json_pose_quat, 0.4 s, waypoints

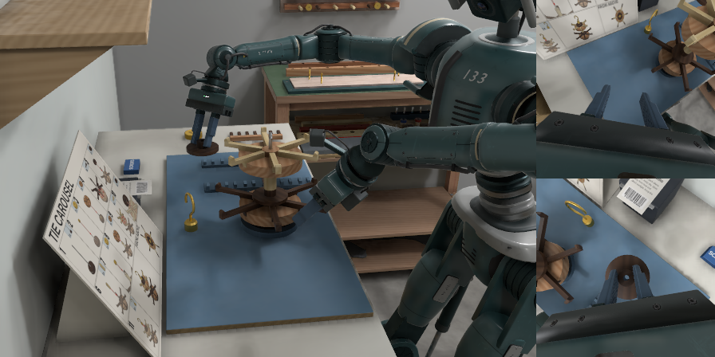R 570 -379 142, 32 33 -89, 72 -69 0, 26. L 446 113 195, 43 -47 -78, -74 -67 -1, 52. Base. Camera 759 1068 756, -22 -87 -44, -97 24 1
{"right": {"position": [0.570, -0.379, 0.142], "rotation": [0.092, -0.892, -0.383, -0.220], "gripper": 0.026}, "left": {"position": [0.446, 0.113, 0.195], "rotation": [0.133, 0.861, -0.384, 0.307], "gripper": 0.052}, "base": [0.000, 0.000, 0.000]}

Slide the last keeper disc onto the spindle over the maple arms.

{"right": {"position": [0.516, -0.283, 0.237], "rotation": [0.096, -0.884, -0.401, -0.220], "gripper": 0.000}, "left": {"position": [0.446, 0.113, 0.196]}}
